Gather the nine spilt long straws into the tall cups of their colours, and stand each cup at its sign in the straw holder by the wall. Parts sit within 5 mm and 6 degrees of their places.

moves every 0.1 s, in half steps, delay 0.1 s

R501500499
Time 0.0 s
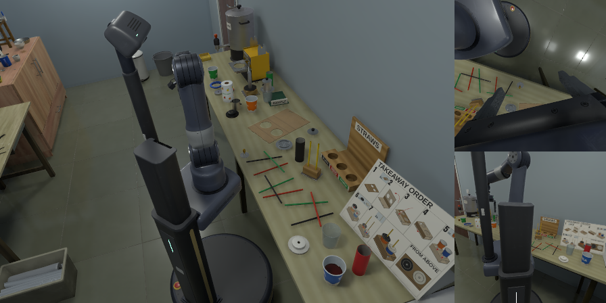C539 R442694576500600501419500559110e459612496

B501502499
B502507495
B504515489
B506523484
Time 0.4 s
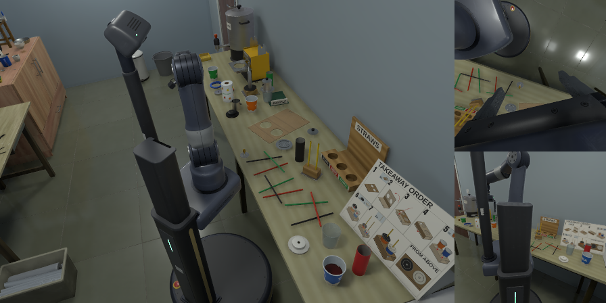C539 R441694578500600501420499561110e457612499

B508530479
B510536474
B512542470
B514547466
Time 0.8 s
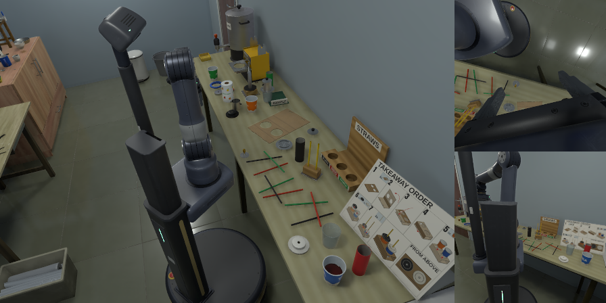C539 R438694591500600501425500567110e448612511

B516552462
B518557459
B519561456
B519563455
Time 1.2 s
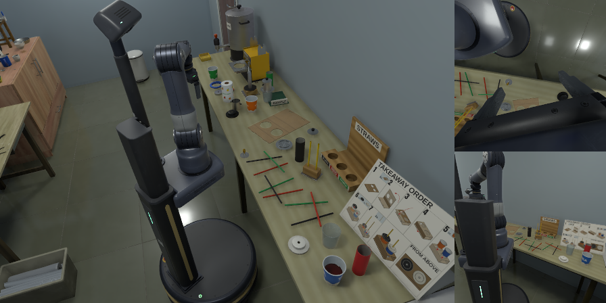C539 R436694613500600501434500575110e435612532

B520566453
B520566452
B521567450
B521566452
